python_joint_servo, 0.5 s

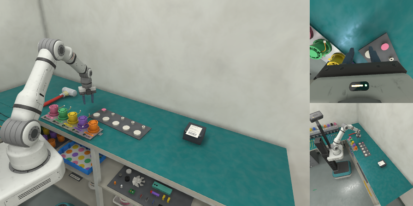R joints -32 41 92 0 47 -38, 557 314 100, 0 0 -100, 94 -34 0, 45. Torso joints 499. Base. Camera -89 -823 807, 68 55 -48, 66 -75 7
arm.servo_j([-0.560, 0.716, 1.601, 0.007, 0.827, -0.667])
arm.gripper.move(0.045)
torso.move(0.499)
base.move(0.000, 0.000, 0.000)

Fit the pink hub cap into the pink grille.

arm.servo_j([-0.415, 0.855, 1.427, 0.005, 0.858, -0.598])
